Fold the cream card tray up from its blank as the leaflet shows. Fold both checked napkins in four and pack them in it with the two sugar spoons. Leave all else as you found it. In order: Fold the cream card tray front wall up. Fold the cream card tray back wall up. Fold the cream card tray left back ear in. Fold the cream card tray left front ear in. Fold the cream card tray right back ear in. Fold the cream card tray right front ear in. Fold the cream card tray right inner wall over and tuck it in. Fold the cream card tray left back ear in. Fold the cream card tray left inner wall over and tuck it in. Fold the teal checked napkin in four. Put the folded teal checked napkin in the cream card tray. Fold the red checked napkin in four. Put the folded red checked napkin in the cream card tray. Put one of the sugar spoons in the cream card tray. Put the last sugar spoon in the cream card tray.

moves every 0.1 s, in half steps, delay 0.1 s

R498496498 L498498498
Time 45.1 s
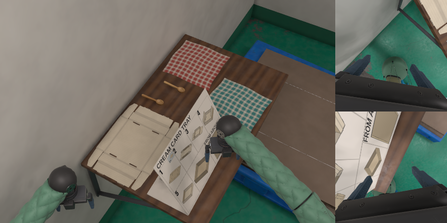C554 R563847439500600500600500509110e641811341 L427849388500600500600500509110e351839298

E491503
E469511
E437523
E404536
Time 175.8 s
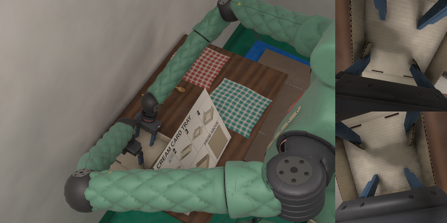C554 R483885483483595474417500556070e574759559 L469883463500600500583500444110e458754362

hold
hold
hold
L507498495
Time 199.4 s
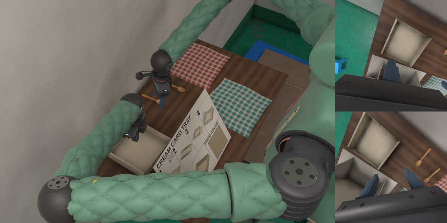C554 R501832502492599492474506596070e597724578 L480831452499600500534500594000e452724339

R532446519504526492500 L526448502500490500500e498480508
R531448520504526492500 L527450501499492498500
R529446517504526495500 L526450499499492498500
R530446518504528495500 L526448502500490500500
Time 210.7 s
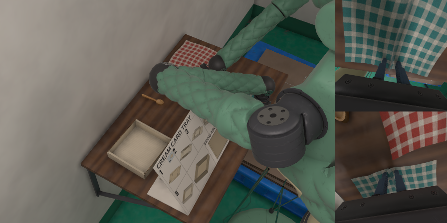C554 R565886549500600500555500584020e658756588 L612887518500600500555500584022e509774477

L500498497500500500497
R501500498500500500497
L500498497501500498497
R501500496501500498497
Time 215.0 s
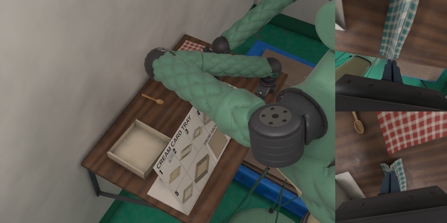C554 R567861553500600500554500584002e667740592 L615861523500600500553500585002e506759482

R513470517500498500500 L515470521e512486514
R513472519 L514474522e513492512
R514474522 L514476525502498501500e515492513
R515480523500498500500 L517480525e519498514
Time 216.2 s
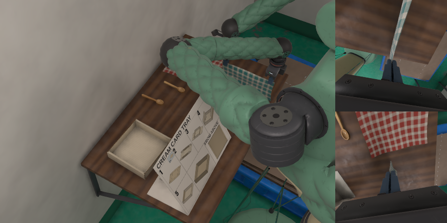C554 R578854573500600500551500586002e684732593 L627854544500600500551500586002e520757492

R520498537500498500500e513496499 L522498541e540506517
R521500535 L522498538501498498500e538510515
R521498535 L523496539501498498500
R521498535501498498500 L523498539
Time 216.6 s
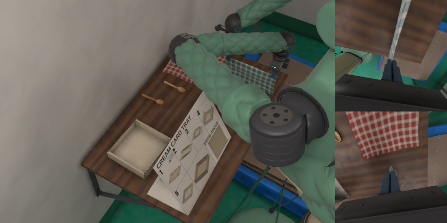C554 R583854581500600500550500587002e688730593 L632854553500600500549500587002e527757496

R521498535 L523498539500498500500
R523498536502498501500 L522500538
R521498535502498501500 L525498538502498501500
R520498534500498500500 L521496535e545504516
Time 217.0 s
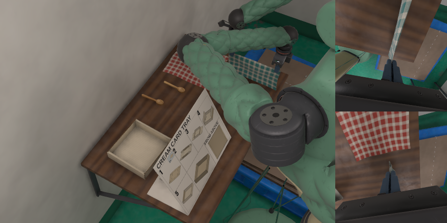C554 R587854590500600500548500588002e693730592 L637854562500600500548500588002e535759498

R512498521 L514496522e532502511
R504496505 Le515504503
hold
hold
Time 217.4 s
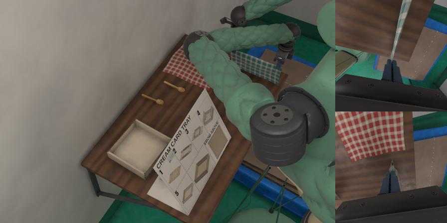C554 R589854593500600500548500588002e695730592 L639854566500600500548500588002e538758500

hold
hold
hold
R497510488504500498500e475504504 L498510489502498497500
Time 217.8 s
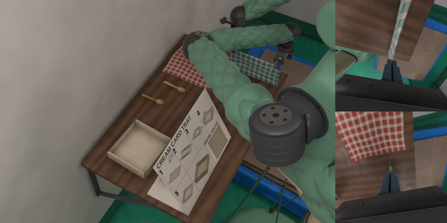C554 R589854593500600500548500588002e695730592 L639854565500600500548500588002e538758500

R491522479508500496500 L492520480506498495500
R486524475509500494500 L486526475509500494500
R486522475509500494500 L483524475509500494500
R487524473509500494500 L487526473509500494500
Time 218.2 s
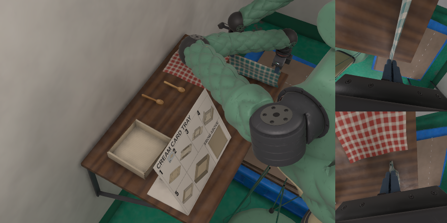C554 R587860589504600506548493587002e688732593 L636860561504600506547493588002e533762496

R489524475510498497500 L489524475510500497500
R489522475510500497500 L490522473510500497500
R489522475511500495500 L489522475509500494500e478518482
R487522473510500493500 L487522473509500494500e477516481
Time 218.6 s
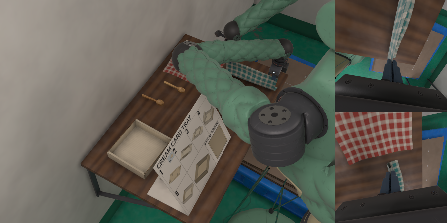C554 R584865584507599513547486587002e681735593 L634865556507599512547486587002e527765492

R486522472509500494500 L487522473509500494500e478522479
R486520472511500495500 L486522472509500494500e476524478
R487520473511500495500 L487522471509500494500e476522478
R487522473511500495500 L487522473512500494500
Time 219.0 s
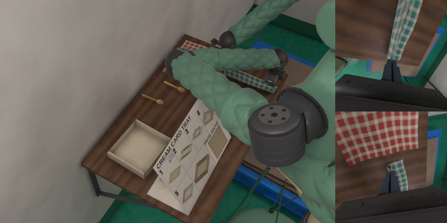C554 R581871579511597520547478586002e672739593 L631871551511598519546478586002e521769488

R487524473509500494500 L489522475512500494500
R487522473509500494500 L487522473511500495500
R487520473511500495500e446522493 L487522471509500494500
R487522473511500495500 L487522473509500494500
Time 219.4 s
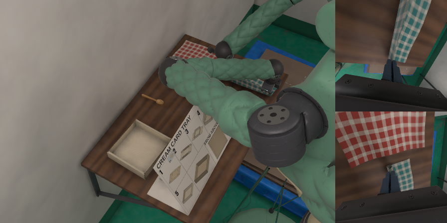C554 R578876573514595526546470584002e663744591 L628876546515595527545470584002e515774482

R487522473511500495500 L486522475509500494500
R487522473509500494500 L487522473511500495500e482522474
R487520473510500493500 L487524473511500495500
R487520473511500495500 L487522473511500495500
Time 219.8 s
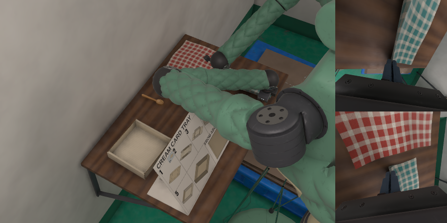C554 R575881568518593533545462581002e653749589 L625881541518593533544462581002e511780475

R489522475511500495500 L487522473509500494500
R492512484 L493512483
hold
hold
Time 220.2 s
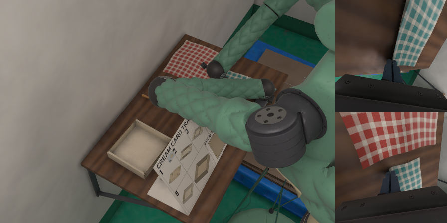C554 R574885565520591537544457579002e648752588 L623884538520591537543458580002e508784470

hold
hold
hold
Le502486511
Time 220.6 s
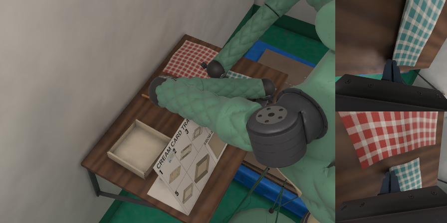C554 R574885565520591537544458579002e648752588 L624885538520591537543458580002e508784470

Le508462530
L501496498e513442547
Le517434555
Le520434554
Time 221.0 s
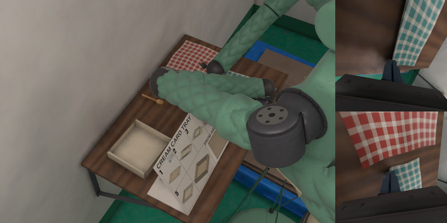C554 R574885565520591537544458579002e648752588 L624885538520591537543458580002e510774478

Le524432552
Le528432550
Le526448539
hold
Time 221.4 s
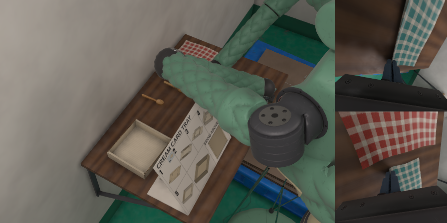C554 R574885565520591537544458579002e648752587 L624885538520591537543458580002e515762487

hold
hold
R500496497500500500516 L500498497500500500516
L501496496
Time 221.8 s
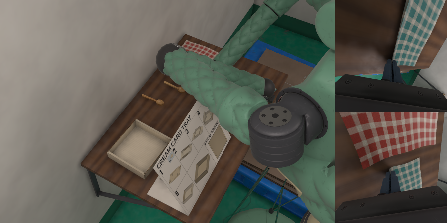C554 R574885565520591537544458579010e648752587 L624884538520591537543458580002e515761488

R501494496 L499496494e493514490
R499494494 L499494494e486522482
R497494493 L497494493e486522482
R497490493 L496490492e487518483
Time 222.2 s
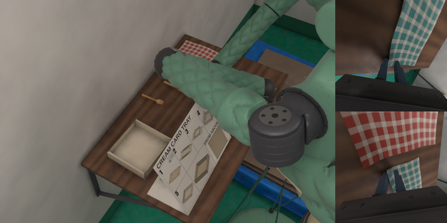C554 R573884565520591537544458579018e648752588 L623884537520591537543458580018e513765485

R497488490 L497488490e486516482
R495482489 L497484488e483512483
R495478486 L492480484e476514478
R495474489 L489474485e472520470
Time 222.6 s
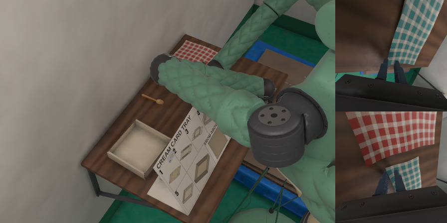C554 R573881563520591537544458579018e647751588 L622881535520591537543458580018e508768480

R497472490498496499500 L489472485502504501500e469522465
R503474502493486500500 L487474488503516507500e474516471
R509476514484476501500 L484476491502528511500e485488494
R517478525480470500500 L484478498501534516500e495452521
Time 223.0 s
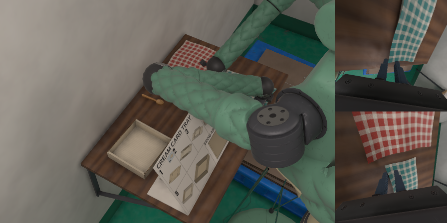C554 R573876564517593534536463586018e651746590 L619876533520591535553459574018e503770475

R521480530480468500500e561482512 L483480503501534516500e505430538
R521480532479468502500e574498507 L484480501501534516500e507424542
R519478531479468502500 L481478499501534516500e509424539
R520478530482468502500 L480478498501536516500e512422538
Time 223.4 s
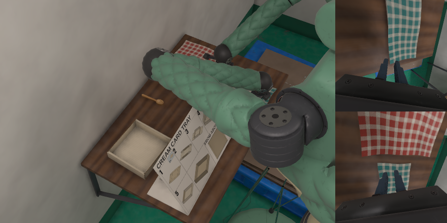C554 R577873571509597522514477596018e666741592 L616872534518593532575466557018e504756482

R519478528482468501500 L480478498499536514500e516424536
R521480525480468500500 L477480501499534514500e516440529
R525482523482468502500 L480482503501534516500e505464514
R529488514485466504500 L481488506501534513500e503472510
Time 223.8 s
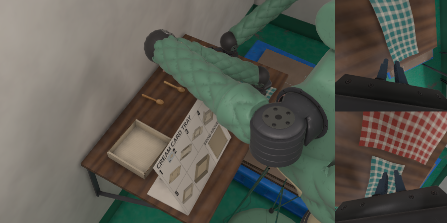C554 R582869577505599510491491599018e676735593 L611869535515595528590475536018e505744487

R534492507489464505500 L481492509500534510500e503478507
R534494500492464504500e555516493 L483494513500532510500e500490503
R538496495494462505500e561524490 L482498512500532510500e497504498
R542498493493462507500 L482498512499534509500e497504498
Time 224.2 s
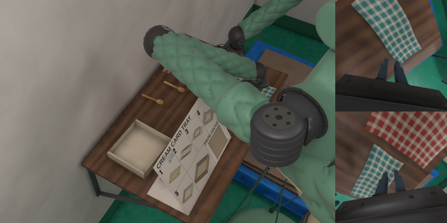C554 R589868578499600503465497594018e688736592 L608868538515596524597482513018e505741487

R538494495493462507500 L483496513499534509500e505488506
R536496494494464505500 L482496514500532510500e510494507
R537498493494464505500 L481498513500532510500e503500502
R540498492491462506500e548516488 L479500512500532510500e506498505
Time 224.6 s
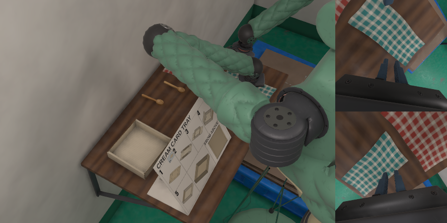C554 R597868577494600497441499581018e698733591 L604868541513597520599489489018e504740487

R539496494491462506500e552520486 L482498512500532510500e506498505
R542498496494464505500 L483496513500534510500e504508501
R539498494494464505500 L483498513499532509500e506500505
R537496493493462507500 L479498515500532510500e513488512
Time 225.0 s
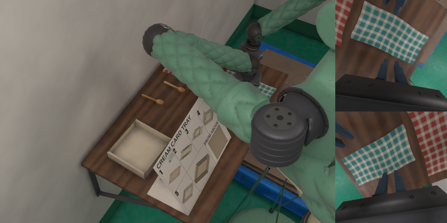C554 R606868577492599490421500562018e708734588 L600868544511598516594495466018e504738488

R537496493494466505500 L481498513500530510500e511498508
R522496494496480502500 L488496506500518507500e504510501
R508496496497492500500
L501498496500502500500
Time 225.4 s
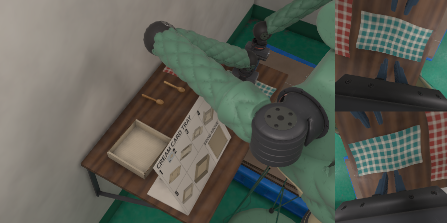C554 R611868576492598485412500548018e713733587 L597868547508599515588500452018e505737488

L501498496
hold
R500500497502500501527 L502500497500500500527
R500512493 L503512502
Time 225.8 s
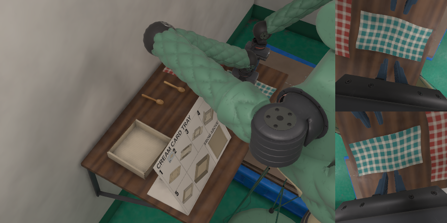C554 R611868576491598485412500548018e713733587 L598868547509599515588500452021e505738489

R503524490 L506524509e509550494
R501530488 L506530512e505568486
R501532488 L506532512e511562491
R499530487 L506532512
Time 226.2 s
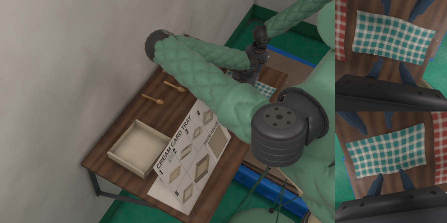C554 R611875575491598485412499548045e710736587 L599875549509599514588499452045e506748487

R502530487 L509530511
R504530488 L509530511
R504530488 L509530511
R501522491 L505522506
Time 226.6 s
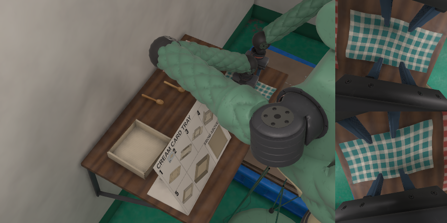C554 R611882573491598485412499548045e708740587 L601882553509599515588499452045e510754487

R499512494 L502514501e509536491
R498508496 L500508497e502538487
R498508496 L498508496e501538486
R500508497 L500508497e506530492
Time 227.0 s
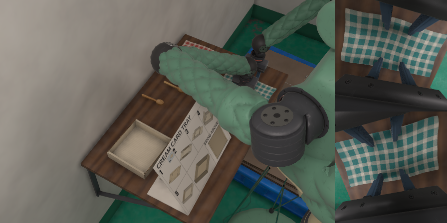C554 R611885572491598485412499548045e706742587 L601885553509599515588499452045e510760485

R502508497 L500508497
R502504497
hold
hold
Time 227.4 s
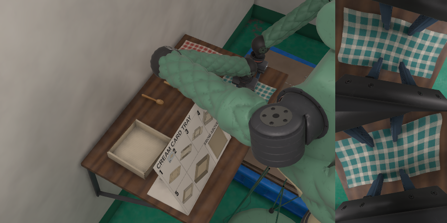C554 R611886572491598485412499548045e706743587 L601886553508599515588500452045e510762484

R500500497500500500497 L498500496500500500497
L498500496500500500508
hold
R502500497500500500497 L501500496500498500497
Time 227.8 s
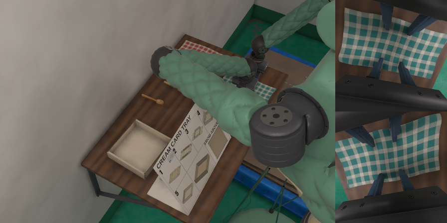C554 R611886572491598485412500548042e706743587 L601886553508599515588500452043e510762484

hold
R501500498500500500497
L500500497498500499497
R500500497501500498497
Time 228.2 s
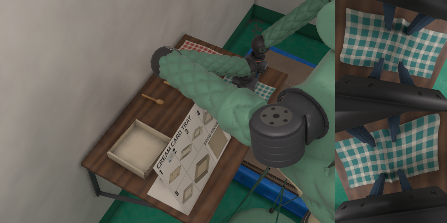C554 R611886572491598484412500548037e706743587 L601886553508599515588500452037e510762484

L501500496500500500497
R502500497502500501497
R502500497 L501500496500500500497
R502500497500500500497
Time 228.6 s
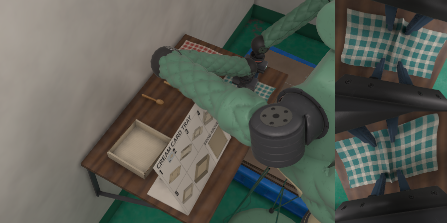C554 R611886572491598485412499548031e706743587 L601886553508599515588500452031e510762484

L499500494500500500497
R500500497500500500497
L500500497500500497497
R500500497500500500497
